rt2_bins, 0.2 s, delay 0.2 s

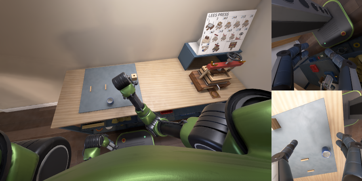R 452 5 955, 0 -2 -100, -98 18 -1, 106, tips 0 -62 146, 12 61 147, -12 61 147. L 109 155 757, -32 -47 -82, 60 57 -56, 44, tips 0 31 146, 12 -30 147, -12 -30 147. Base. Head -9 60. Camera 97 -9 1566, 49 -7 -87, -15 -99 0

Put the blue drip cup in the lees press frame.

0 124 166 115 127 127 145 41 128 128 128 128 128 128 128 128 128 128 128 128 128 128 128 167 128 128 128 128 128 128 128 128 128 128 128 128 128 128
